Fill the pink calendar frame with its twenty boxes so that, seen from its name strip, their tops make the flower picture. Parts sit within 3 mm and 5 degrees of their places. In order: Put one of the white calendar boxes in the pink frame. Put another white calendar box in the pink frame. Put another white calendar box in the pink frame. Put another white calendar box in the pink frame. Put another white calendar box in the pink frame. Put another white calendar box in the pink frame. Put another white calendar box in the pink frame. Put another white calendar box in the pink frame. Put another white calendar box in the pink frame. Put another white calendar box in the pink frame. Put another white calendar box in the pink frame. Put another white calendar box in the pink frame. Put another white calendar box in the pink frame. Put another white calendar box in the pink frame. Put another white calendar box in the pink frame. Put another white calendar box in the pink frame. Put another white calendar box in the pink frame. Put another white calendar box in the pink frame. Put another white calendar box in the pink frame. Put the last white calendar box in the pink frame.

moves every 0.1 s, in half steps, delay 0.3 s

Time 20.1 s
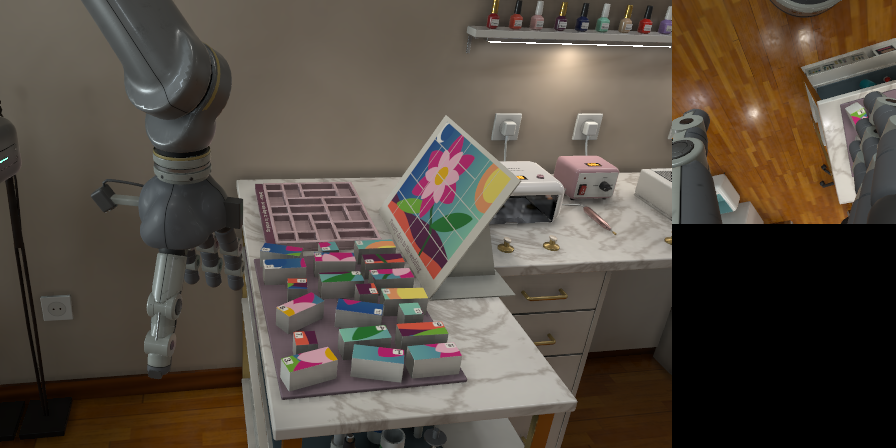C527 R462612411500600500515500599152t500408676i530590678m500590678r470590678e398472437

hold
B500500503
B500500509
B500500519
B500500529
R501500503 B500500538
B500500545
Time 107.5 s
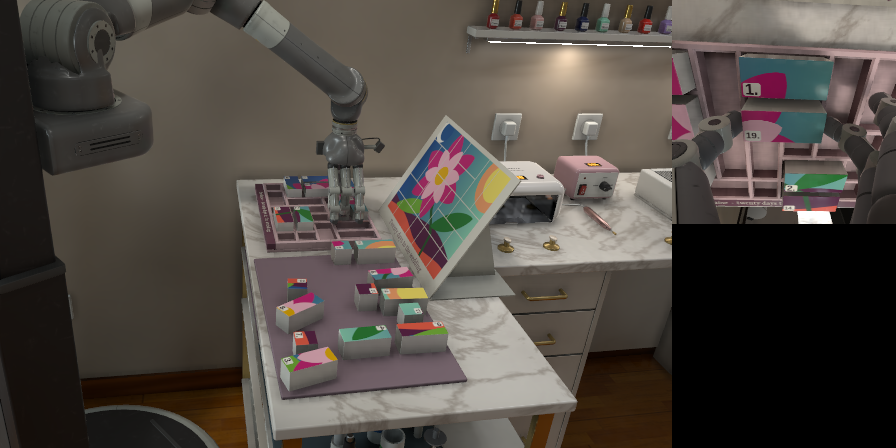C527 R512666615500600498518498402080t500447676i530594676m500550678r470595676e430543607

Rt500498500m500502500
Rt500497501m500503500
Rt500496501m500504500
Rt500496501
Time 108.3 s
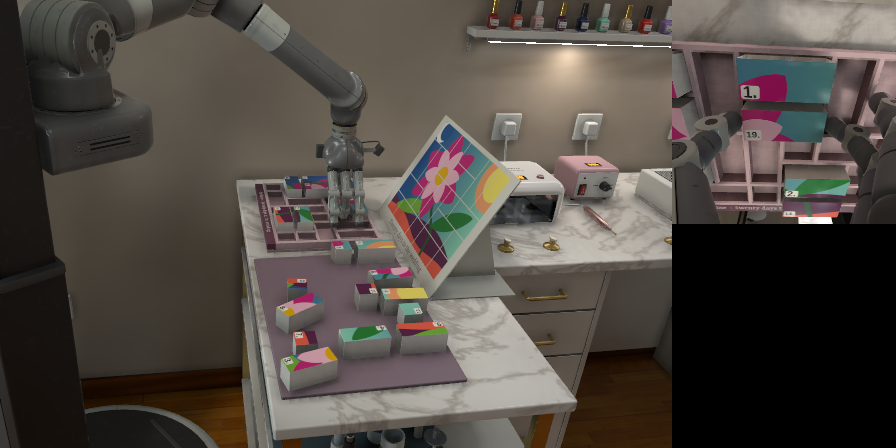C527 R512667615500600498518498402091t500442677i530594676m500556678r470595676e430543607

Rt500498499i500514489r500514489
Rt500499499i500512491r500511491
hold
Rt500499500i500504497r500504497
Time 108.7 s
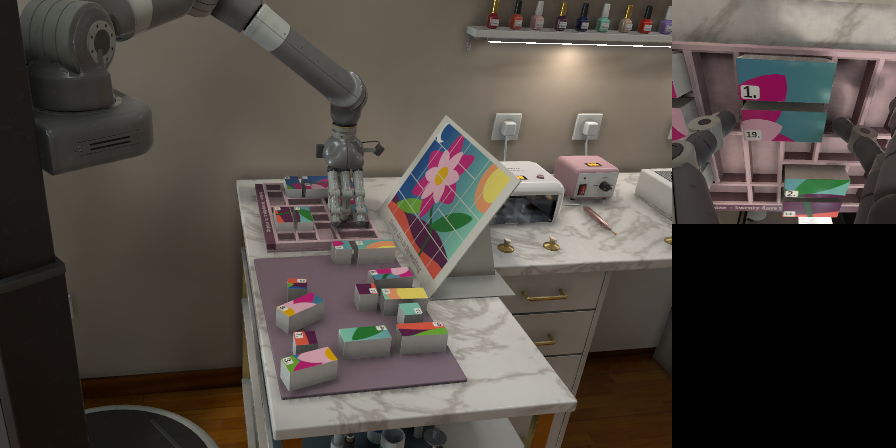C527 R512667615500600498518498402106t500434676i530614665m500564678r470615665e430543607

R500496500t500499500
R500474498502500500500
R499450496504498499500t500505500m500496500
R498444488t500513500m500488500
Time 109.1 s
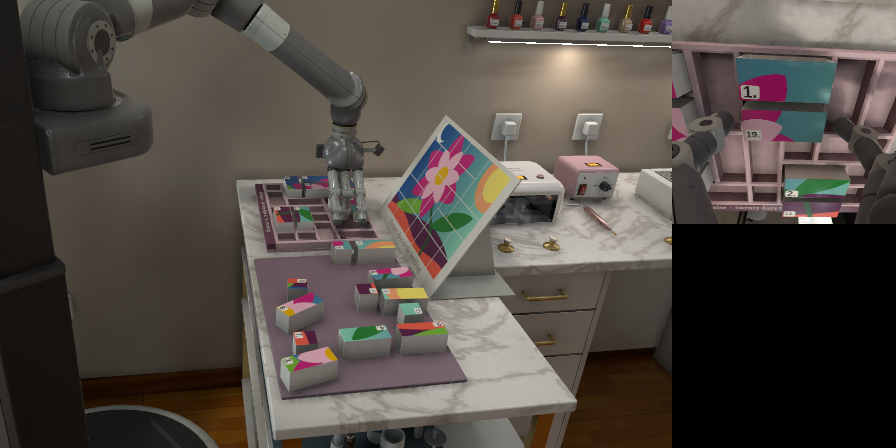C527 R512666615500600498518498402107t500433676i530625657m500564678r470625657e430543607

R496452476500498502500t500512500m500488500
R493468456500494502500t500509500m500488500e495466493
R490482437500490500500t500505500m500488500
R485494417500488500500t500504500m500488500
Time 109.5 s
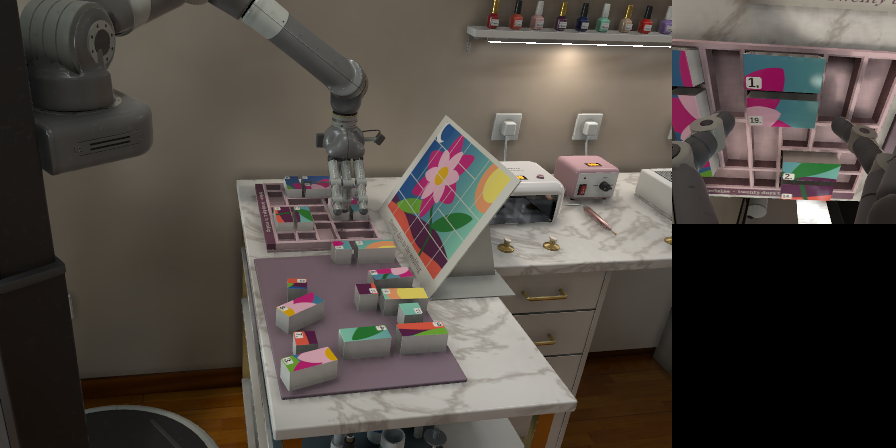C527 R512657613500600500519500402094t500440676i530625657m500558678r470625657e429533606

R485498401500488500500t500505500m500488500
R484500395498486500500t500510500m500488500
R484500395498486500500t500512500m500490500
R482500395498486500500t500512500m500495500
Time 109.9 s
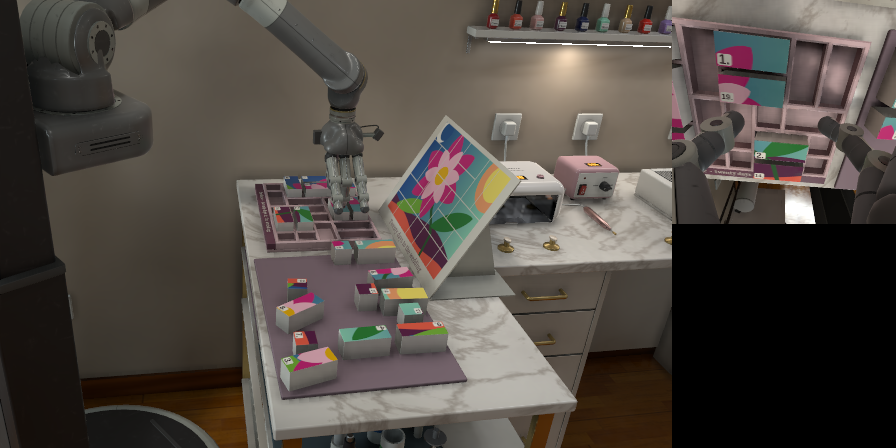C527 R509653598500600501527501404074t500446676i530625657m500544678r470625657e430525603

R482500396498486500500t500512500m500497500
R484500395498486500500t500501500m500497500r500499501e535474466
R484498395498486500500t500503499i500498502m500491498r500497503e539476464
R482498397500486500500t500501500i500500499m500499500r500499500e542476459
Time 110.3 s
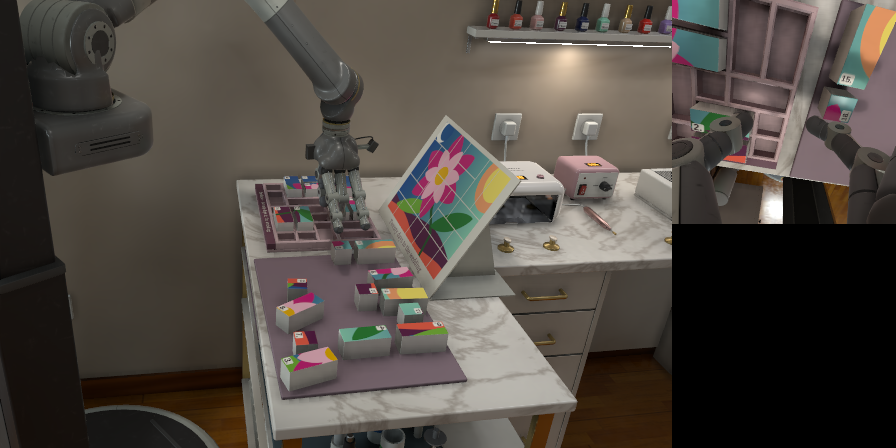C527 R505653575500600500538500407052t500458676i530625657m500534678r470625657e437516596

R482500395500486500500t500506499i500499501m500496499r500499500
R482500395498488502500t500503500i500501499m500504501r500501498
R484500395498488502500t500501500m500499500
R484500395500486500500t500502501m500503501r500503497
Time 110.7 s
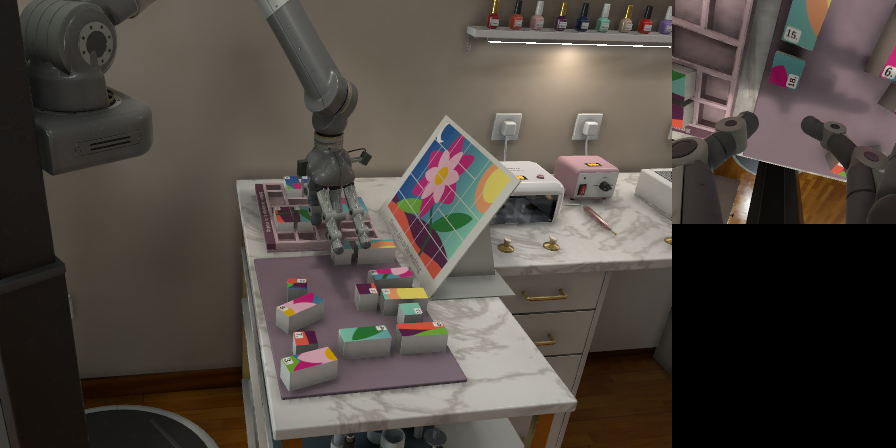C527 R502653552501600501548500412044t500461676i530623659m500529677r470622659e447511586

R482500395498486500500
R482498397498486500500t500502500i500503497r500503497
R483500399500486500500r500503497
R484504409500488500500m500501500
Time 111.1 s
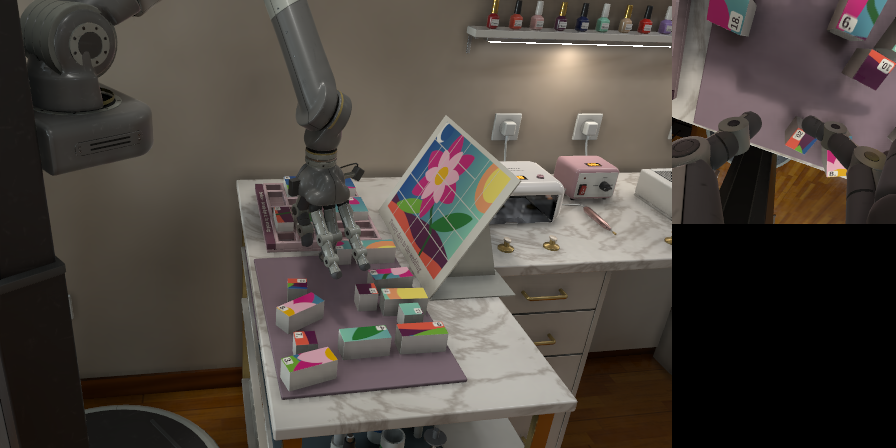C527 R498653529500600501557500418042t500464676i530623659m500530678r470618662e458507573

R489510425498490500500e534508454
R493516451498494500500e528516471
R496520470498496500500r500506495e521518481
R498514486e511512490
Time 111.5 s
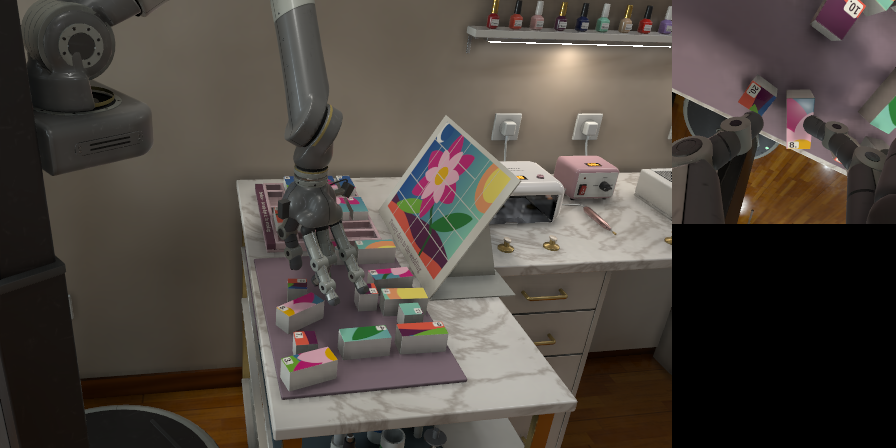C527 R494654508500600501565501424042t500466676i530622659m500532678r470616665e467506559

Re502502500
Rr500505496
Rr500505496
R500504498r500505496
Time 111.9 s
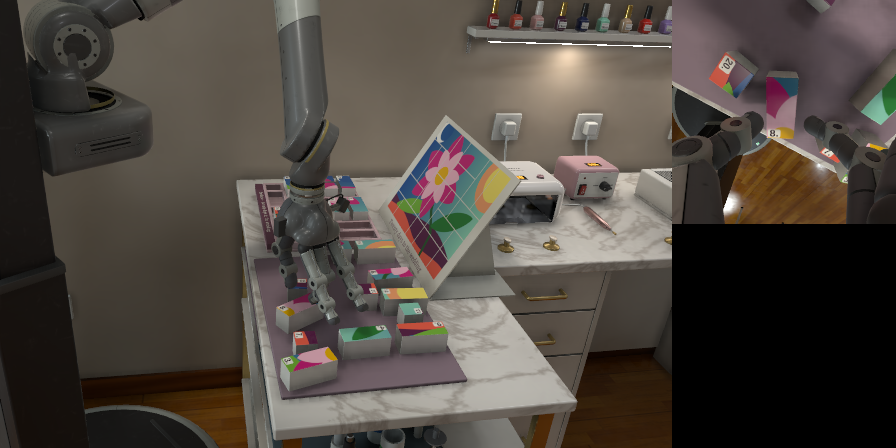C527 R494657502500600500567500426043t500466676i530622659m500532678r470618663e470509556

R498518500r500504496
R497534505
R498536502
R500528500
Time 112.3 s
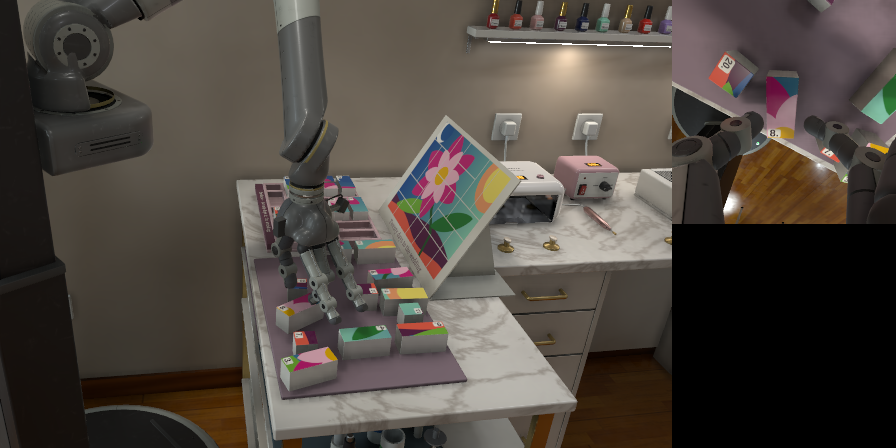C527 R493658502500600500567500426043t500466676i530622659m500532678r470622659e471510556

R500516500
R500510500t500504500i500502498m500495500
Rt500505500
Rm500495500
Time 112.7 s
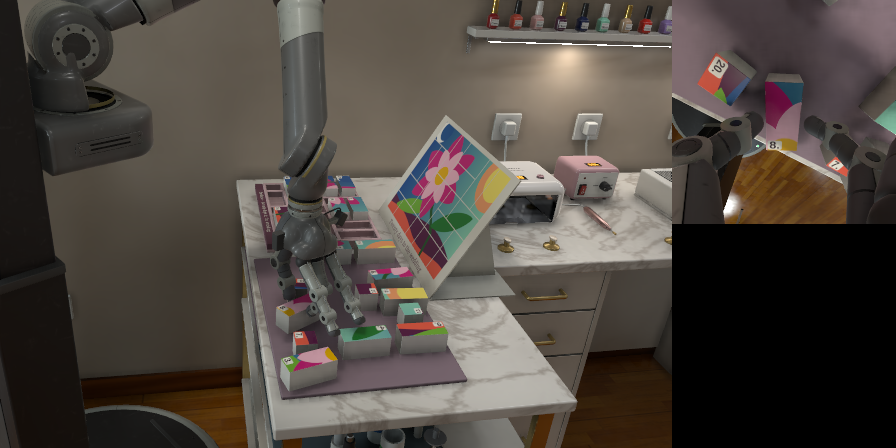C527 R493665502499600500567500426043t500466676i530622659m500532678r470624657e474515556

Rt500501500m500499500
Rt500503499i500502498m500493498r500498502
Rt500507498i500498501m500488496r500493506
Rt500509497i500494505m500485495
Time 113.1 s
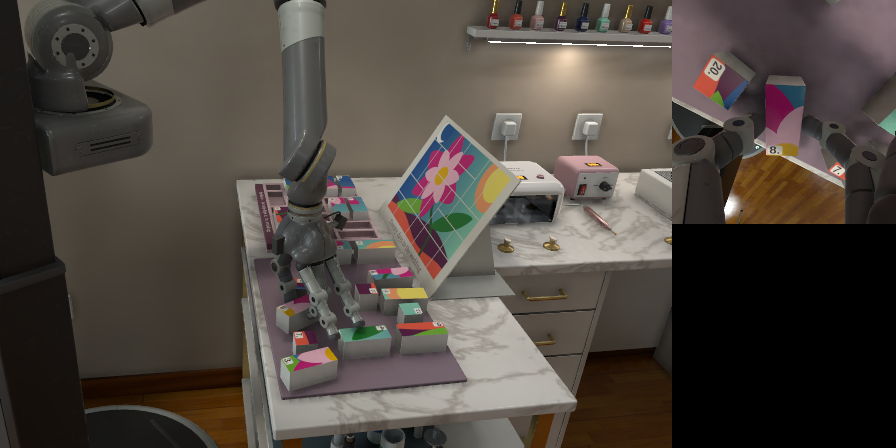C527 R493666502500600500567500426036t500469676i530621660m500528678r470624657e474515555

Ri500493506r500492506
R500498500t500510498i500494504m500486496r500492506
R500482502t500509498i500494504r500492506
R498464502i500495504r500492505
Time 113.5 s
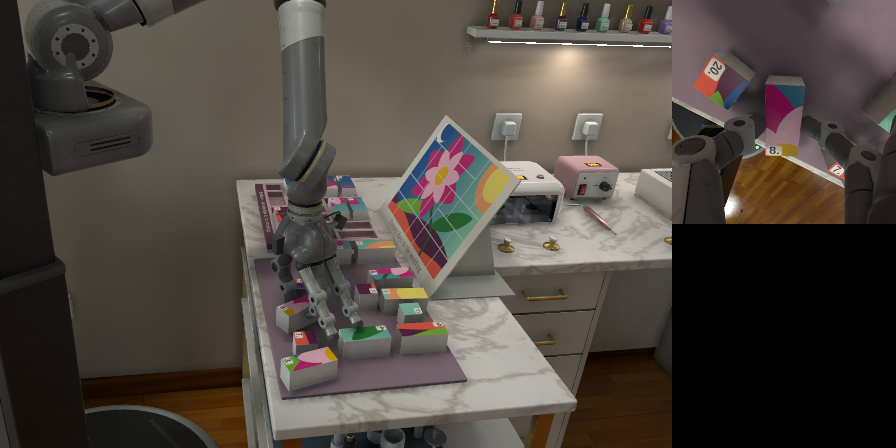C527 R493666502500600500567500426033t500470675i530615665m500526677r470619662e474515555

R500448500i500493505r500492505
R500440502r500492505e469458509
R502452512i500498501r500492505e468466517
R504468526500502500500i500501499r500492505e471480525
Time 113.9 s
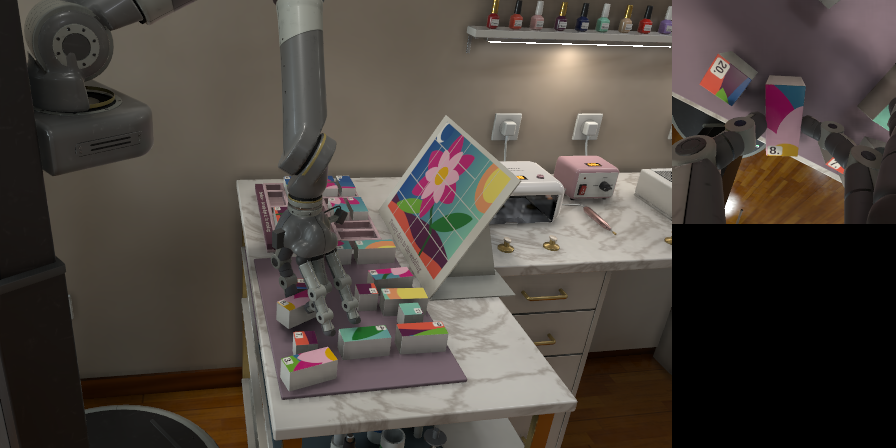C527 R493661503500600500567500426033t500470675i530610669m500526678r470609669e471509556

R508482551500506500500
R514490577500510500500
R515498599500512502500
R517502615500514502500
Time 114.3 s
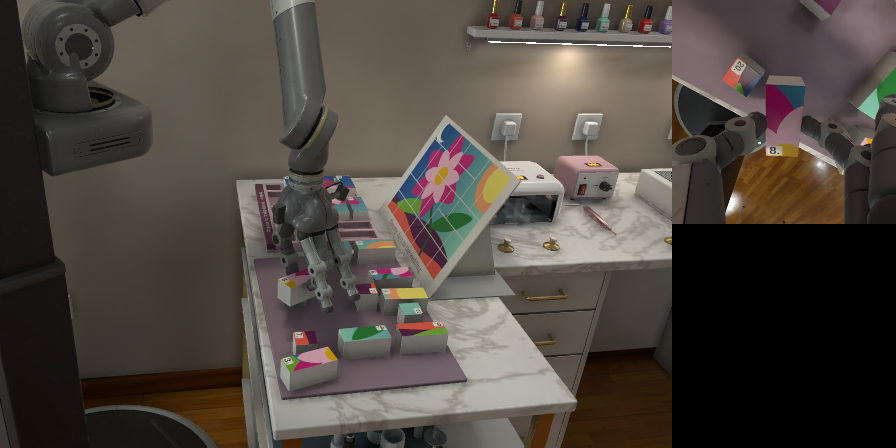C527 R494651507500600500566499425033t500470675i530603673m500526678r470600674e464504562

R520502620500514500500
R520500620502514500500e444518571
R520500620502514500500
R520502620502514500500
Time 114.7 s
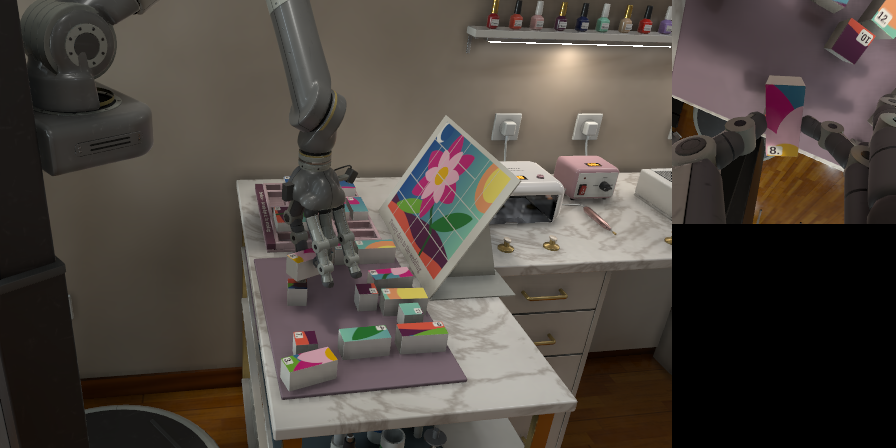C527 R498651533500600499557500418033t500470675i530603674m500526678r470598675e453506577

R520502620502514500500
R518500621502514500500
R518500621500514500500
R520500620500514500500e456540543
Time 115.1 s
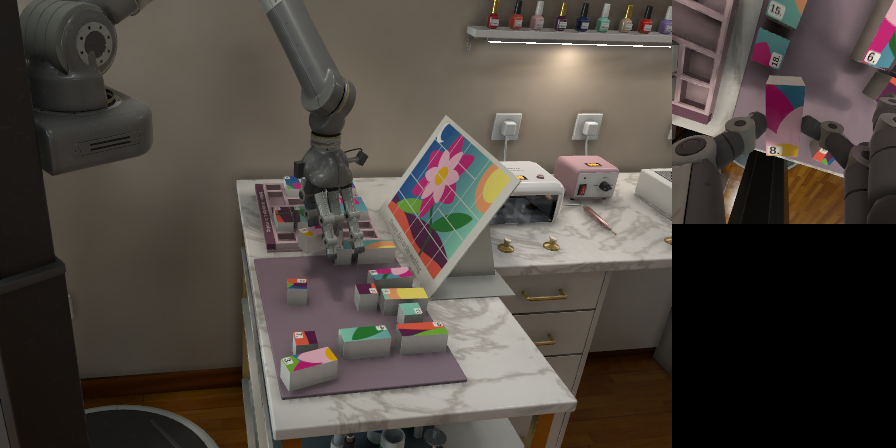C527 R502651556500600500549500413033t500470675i530603674m500526678r470598676e441511591

R520502620502514500500e461542538
R520502620502514500500
R518500621502514500500
R518500621502514500500
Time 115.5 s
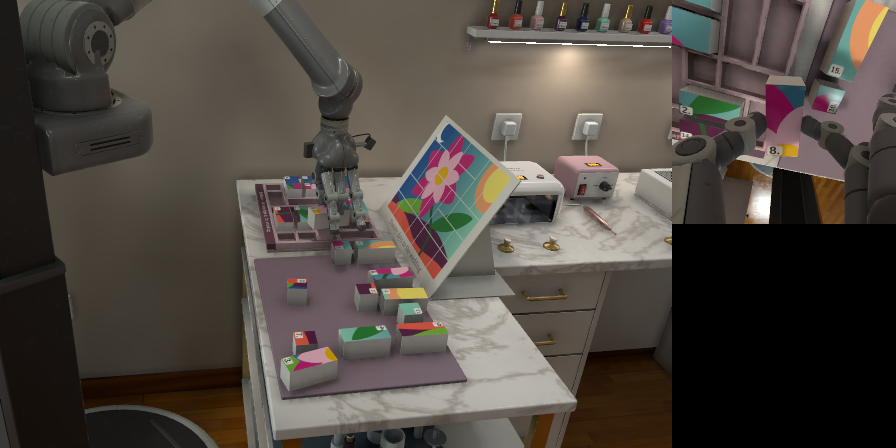C527 R506651583499600499539500408033t500470675i530603674m500526678r470598676e431520600

R520500620502514498500
R520502616502514498500
R516504603502512500500
R515508583502510500500e507550509
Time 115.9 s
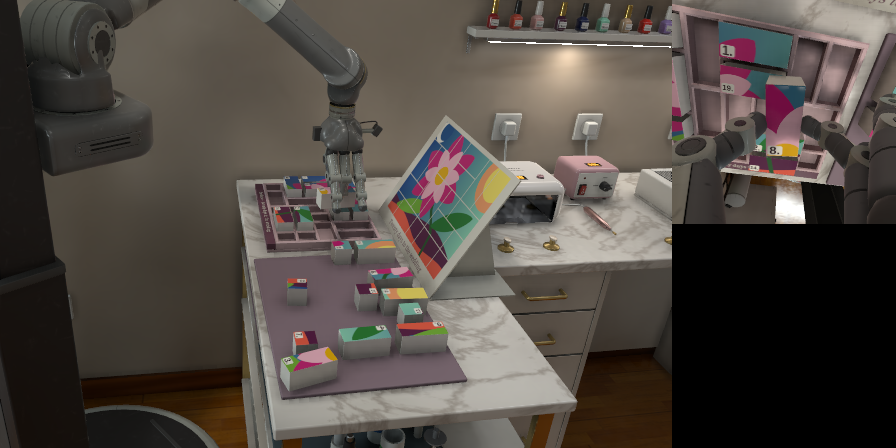C527 R510651610499600499528500404033t500470675i530603674m500526678r470598676e427530606

R513512557502506500500
R505520534502502498500
R500528514504502489500
R494534503506500483500
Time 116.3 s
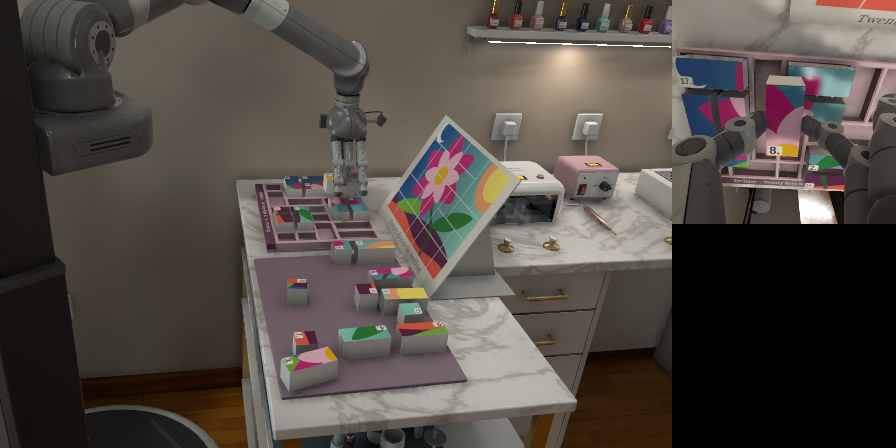C527 R514653632500600499519499402032t500470675i530603674m500526678r470598676e429541608

R496522499504500487500
R498508498
hold
hold
